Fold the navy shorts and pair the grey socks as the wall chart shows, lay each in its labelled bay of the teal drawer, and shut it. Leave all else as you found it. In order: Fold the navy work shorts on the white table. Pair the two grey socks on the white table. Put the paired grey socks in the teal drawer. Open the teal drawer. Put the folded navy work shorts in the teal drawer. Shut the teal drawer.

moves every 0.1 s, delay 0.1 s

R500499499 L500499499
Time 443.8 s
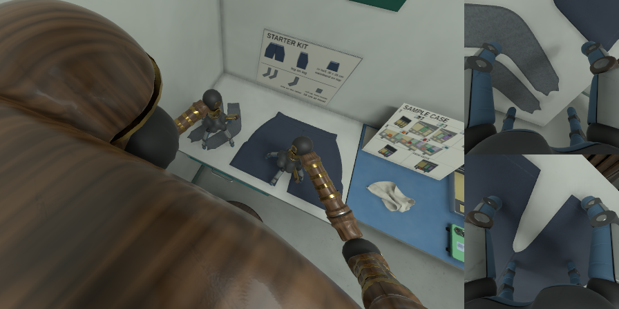C567 R567728327500600500423500564196t500390679i609500679m500609679r391500679e601662228 L474715374500600500577500436195t500610679i610500679m500390679r390500679e397657305 E540566

E499491
E497468
E493436
E490404
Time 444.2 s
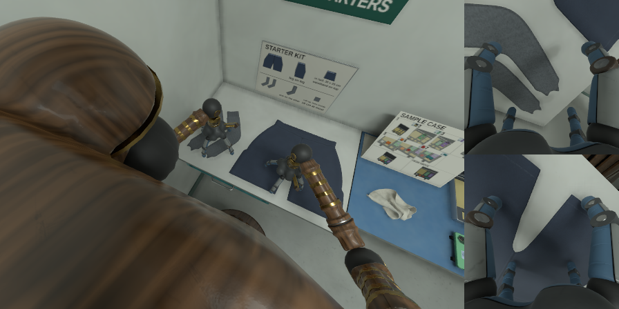C562 R566729326500600500423500563196t500390679i609500679m500609679r391500679e601664228 L473716373500600500577500437195t500610679i610500679m500390679r390500679e397659304 E539562

E488379
E486366
E486366
E488381
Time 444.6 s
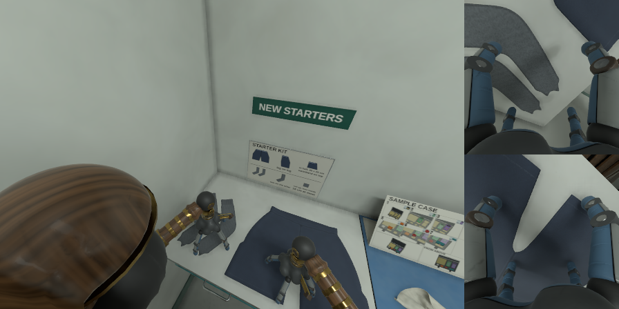C533 R561739326500600500420500559196t500390679i609500679m500609679r391500679e601673229 L467725368500600500580500441195t500610679i610500679m500390679r390500679e394668295 E536532

E491408
E494443
hold
hold
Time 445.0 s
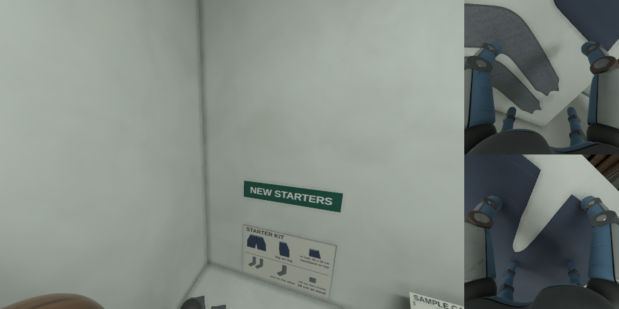C511 R558746328500600500417500556196t500390679i609500679m500609679r391500679e601681233 L461733367500600500583500444195t500610679i610500679m500390679r390500679e391676291 E534510

hold
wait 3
E500502
E490516
E471544
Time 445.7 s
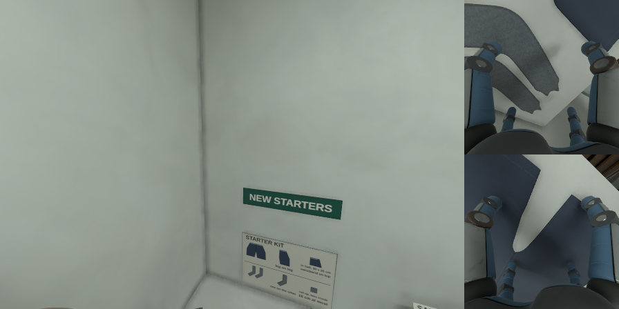C509 R557747328500600500417500556196t500390679i609500679m500609679r391500679e601681234 L461733367500600500583500444195t500610679i610500679m500390679r390500679e391676291 E534509

E447578
E429605
E419619
E422615
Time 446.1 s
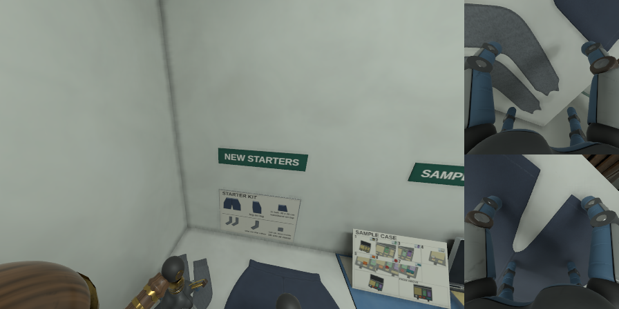C525 R538741338500600500408500540196t500390679i609500679m500609679r391500679e598676253 L436728357500600500592500460195t500610679i610500679m500390679r390500679e382670270 E523525

E437594
E460559
hold
hold
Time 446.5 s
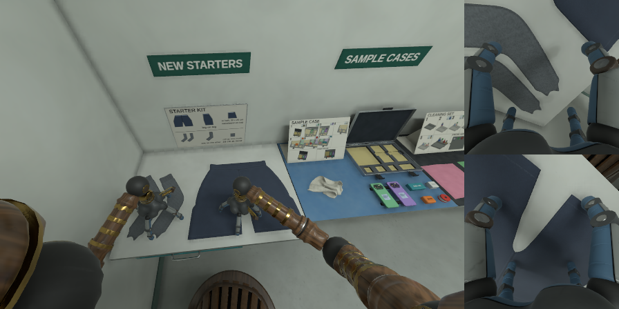C550 R505733347500600500401500511196t500390679i609500679m500609679r391500679e587667284 L402719337500600500599500489195t500610679i610500679m500390679r390500679e375662237 E506550

hold
hold
hold
hold
R501491499
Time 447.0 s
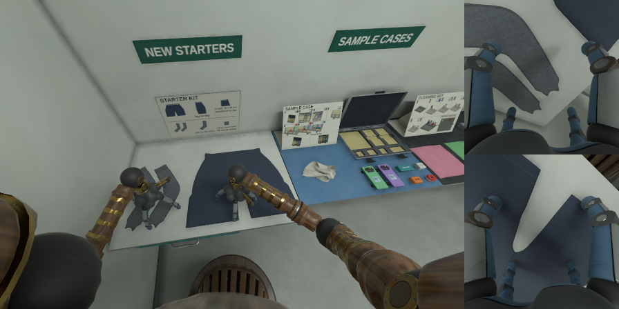C552 R502732348500600500400500509196t500390679i609500679m500609679r391500679e586666287 L399719334500600500600500491195t500610679i610500679m500390679r390500679e375661234 E505552

R501482499
R501476499
R501474499
R501476498
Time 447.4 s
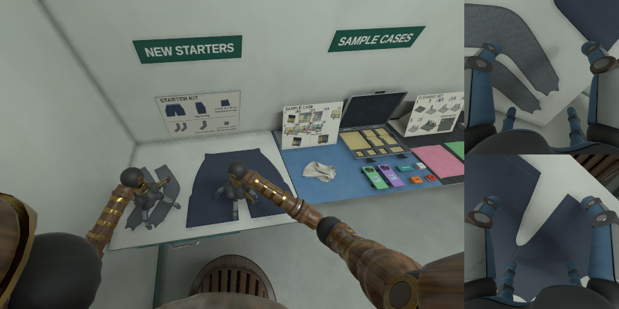C552 R502724348500600500400500509196t500390679i609500679m500609679r391500679e586666288 L399719334500600500600500491195t500610679i610500679m500390679r390500679e375661234 E505552

R501480499
R501488499
hold
hold
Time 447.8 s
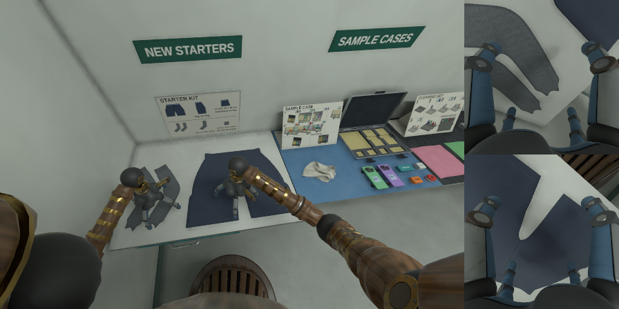C552 R502717348500600500400500509196t500390679i609500679m500609679r391500679e587665290 L399719334500600500600500491195t500610679i610500679m500390679r390500679e375661234 E505552

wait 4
R501499499
hold
hold
hold
Ri506500498r494500498
Ri516500493r484500493
Ri523500488r477500488
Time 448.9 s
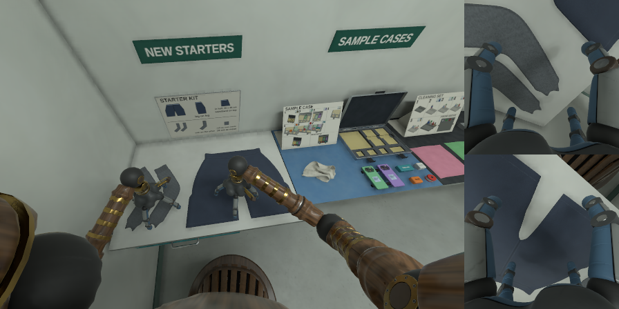C552 R502717348500600500400500509196t500390679i613500678m500609679r387500678e587664290 L399719334500600500600500491195t500610679i610500679m500390679r390500679e375661234 E505552

Ri528500483r472500483
Ri519500487r481500487
Ri512500490r488500490
hold
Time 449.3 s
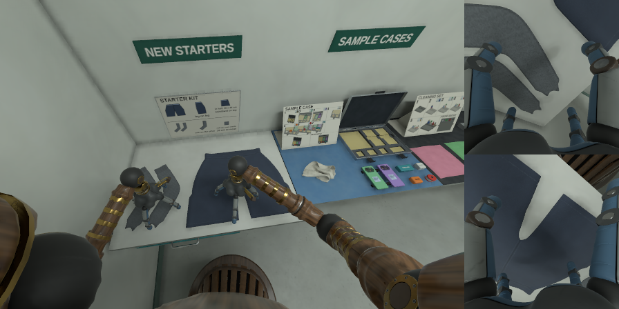C552 R502717348500600500400500509196t500390679i641500662m500609679r359500662e587664290 L399719334500600500600500491195t500610679i610500679m500390679r390500679e375661234 E505552

Ri503500497r497500497
hold
Ri503500497r497500497 Li506500498r494500498
Ri503500497r497500497 Li516500493r484500493
Ri503500497r497500497 Li525500487r475500487
Ri504500496r496500496 Li527500483r473500483
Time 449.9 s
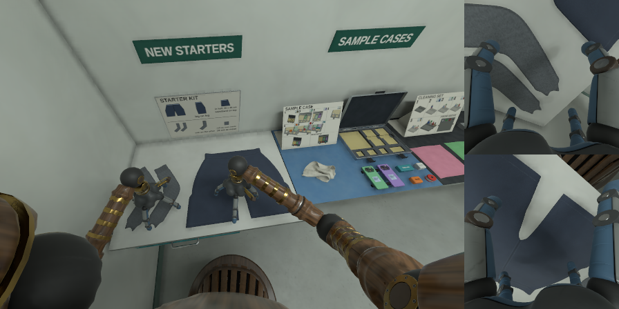C552 R502717348500600500400500509196t500390679i638500664m500609679r362500664e587664290 L399719334500600500600500491195t500610679i617500676m500390679r383500676e375661234 E505552

Li519500487r481500487
Ri506500495r494500495 Li511500491r489500491
Li505500496r495500496
hold
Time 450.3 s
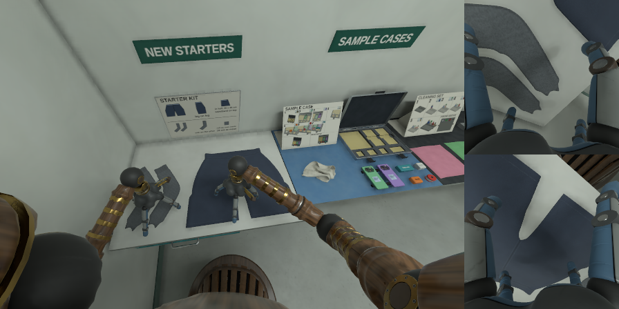C552 R502717348500600500400500509196t500390679i637500665m500609679r363500665e587664290 L399719334500600500600500491195t500610679i643500660m500390679r357500660e375661234 E505552

Ri505500496r495500496 Li504500497r496500497
Ri505500496r495500496 Li502500498r498500498 B500497505
Ri505500496r495500496 B499492514
R502499498i504500496r496500496 B499486525
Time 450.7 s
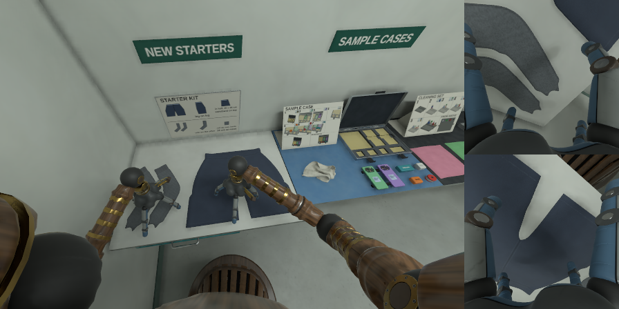C552 R502717348500600500400500509196t500390679i642500662m500609679r358500662e587664290 L399719334500600500600500491195t500610679i646500658m500390679r354500658e375661234 E505552

Ri503500497r497500497 B498480535
B498474544
B498469552
B498466559
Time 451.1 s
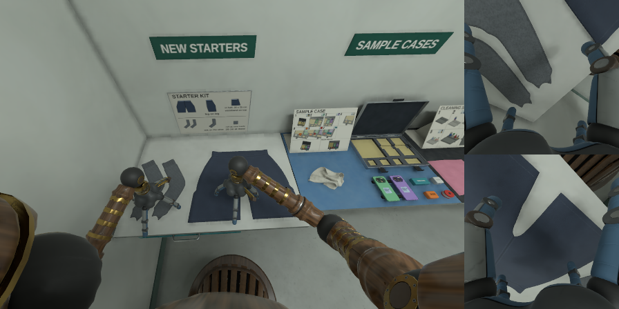C552 R502717347500600500400500509196t500390679i645500658m500609679r355500658e588665291 L399719334500600499600500491195t500610679i646500658m500390679r354500658e377661231 E505552

B498463565
B498460570
B499457575
B499456577
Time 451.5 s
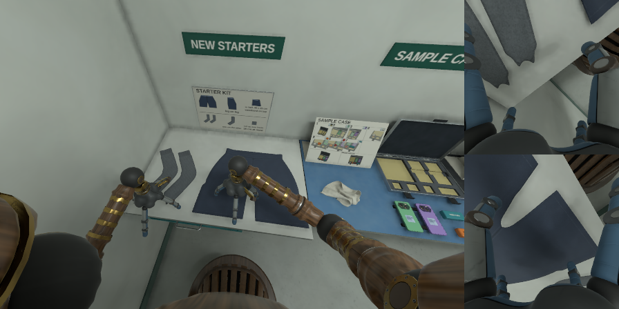C552 R502717348500600500400500509196t500390679i646500658m500609679r354500658e587665290 L399719335500600500600500491195t500610679i646500658m500390679r354500658e375661234 E505552

B498455578
B498455578
B498456576
B498458573
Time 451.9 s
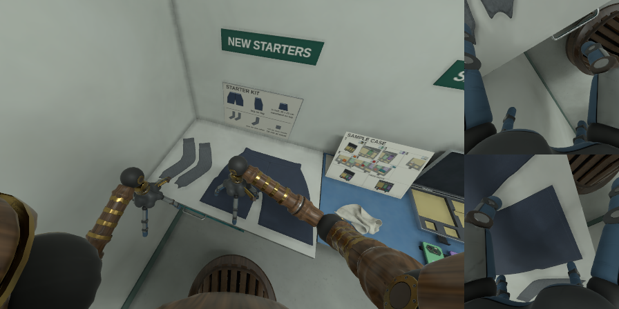C552 R502717348500600500400500509196t500390679i646500658m500609679r354500658e587665290 L399719335500600500600500491195t500610679i646500658m500390679r354500658e375661234 E505552

B498461569
B499464564
B499468557
B498472549
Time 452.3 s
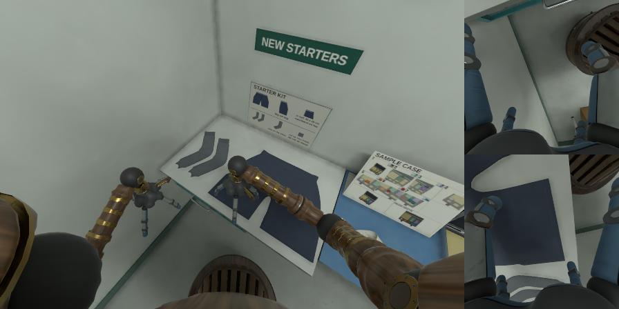C552 R502717348500600500400500509196t500390679i646500658m500609679r354500658e586664291 L399719335500600500600500491195t500610679i646500658m500390679r354500658e375661234 E505552

B498477540
B498482531
B499488522
B500494512
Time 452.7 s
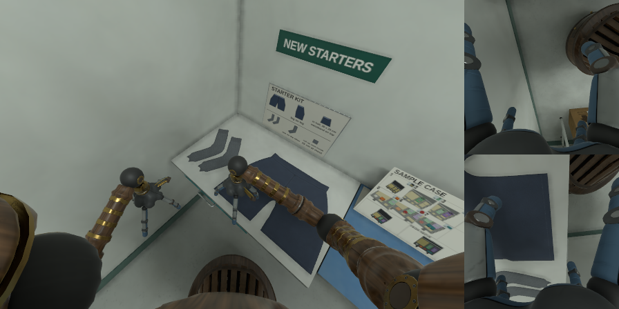C552 R501717348500600500400500509196t500390679i646500658m500609679r354500658e586664290 L398719335500600500600500491195t500610679i646500658m500390679r354500658e374661234 E505552

hold
hold
hold
hold
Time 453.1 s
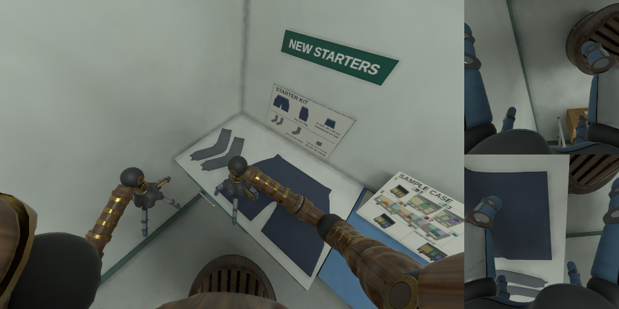C552 R502717348500600500400500509196t500390679i646500658m500609679r354500658e587664290 L399719334500600500600500491195t500610679i646500658m500390679r354500658e375661234 E505552

hold
hold
hold
hold
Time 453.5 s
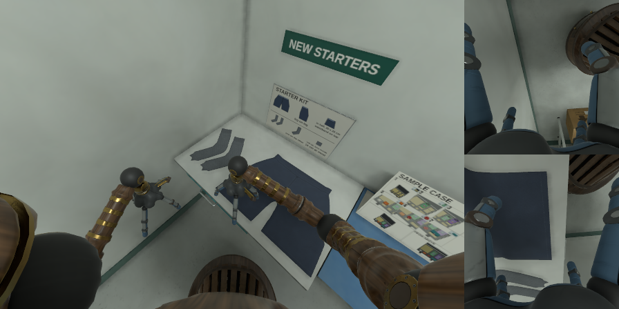C552 R502717348500600500400500509196t500390679i646500658m500609679r354500658e587665290 L399719334500600500600500491195t500610679i646500658m500390679r354500658e375661234 E505552

E498501
E481503
E452507
E423511
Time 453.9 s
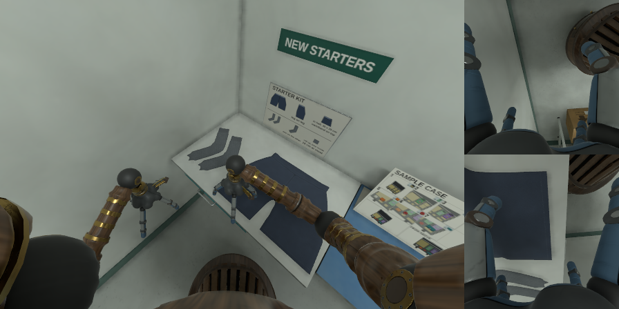C553 R497717348500600500400500504196t500390679i646500658m500609679r354500658e584664294 L395719330500600500600500496195t500610679i646500658m500390679r354500658e375661229 E503552

E408514
E416513
E443509
hold
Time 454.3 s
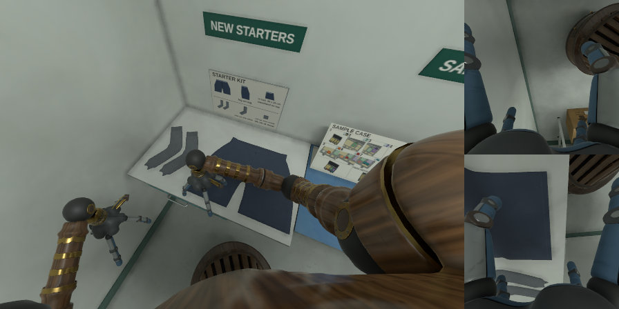C556 R460716343500600500404500472196t500390679i646500658m500609679r354500658e560664319 L369718293500600500596500528195t500610679i646500658m500390679r354500658e383660191 E484555

hold
hold
hold
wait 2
R505500501500499500500t500503500m500498500 L507499501500502500500t500497500m500502500
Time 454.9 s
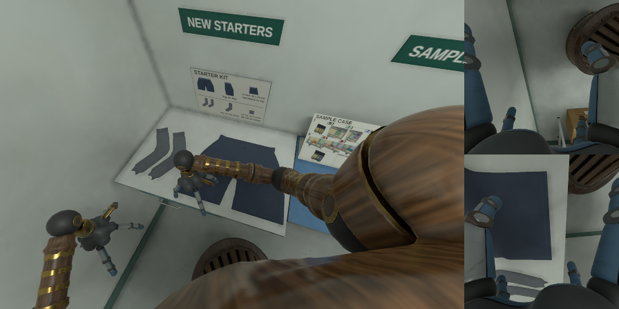C556 R449716339500600500407500462196t500390679i646500658m500609679r354500658e551663326 L363718280500600500593500538195t500610679i646500658m500390679r354500658e387660180 E478556

R508500504t500508500m500492500 L514499504500504500500t500492500m500508500
R512500507500498500500t500512500m500488500 L522498507500506500500t500488500m500512500
R516500509500496500500t500510500m500489500 L528498508500507500500t500490500m500511500e498501505
R520500511500496500500t500507500m500489500 L535498510500509500500t500493500m500511500e496501507
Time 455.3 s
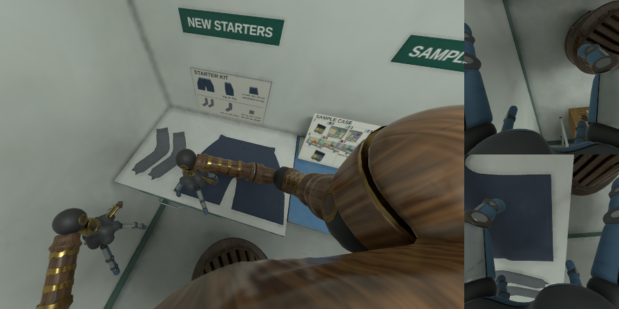C556 R451716340500600500408500461187t500397679i646500658m500603679r354500658e553663326 L367718281500600500594500534187t500603679i646500658m500396679r354500658e388661181 E478556

R523501513500495500500t500505500m500489500 L541498512500511500500t500495500m500511500e497503510
R524501514500495500500t500505500m500489500 L543498513500512500500t500495500m500511500e498504513
R524501514500495500500t500506500m500489500 L543498513500512500500t500494500m500511500e498505515
R524501514500495500500t500508500m500489500 L542499511500512500500t500493500m500511500e499506516
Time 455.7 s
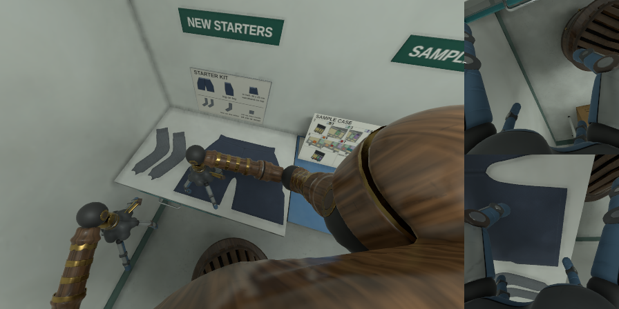C556 R461717346500600500411500454159t500408679i646500658m500587679r354500658e562662327 L385717287500600500599500517160t500592679i646500658m500413679r354500658e386662184 E478556

R524501513500495500500t500508500m500489500 L542499511500512500500t500492500m500511500e500506517
R524500514500495500500t500508500m500489500 L542499511500512499500t500492500m500512500e501507519
R524501514500495500500t500508500m500489500 L542499511500512499500t500492500m500512500e502508521
R523501513500495500500t500508500m500488500 L543499510500512500500t500492500m500512500e503508522
